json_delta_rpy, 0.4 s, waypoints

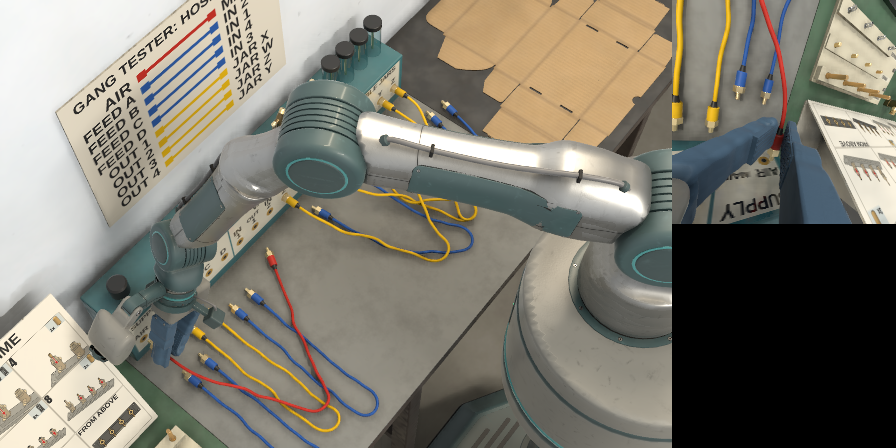R 575 411 73, -1 42 -91, 0 91 42, 10. Camera -46 659 1502, 34 -37 -87, -77 -64 -3

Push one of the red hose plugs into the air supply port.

{"arm": {"position": {"x": 6.6, "y": -1.0, "z": -15.8}, "rotation": {"roll": 0.1, "pitch": -0.5, "yaw": -0.3}, "grip": 0.00}}
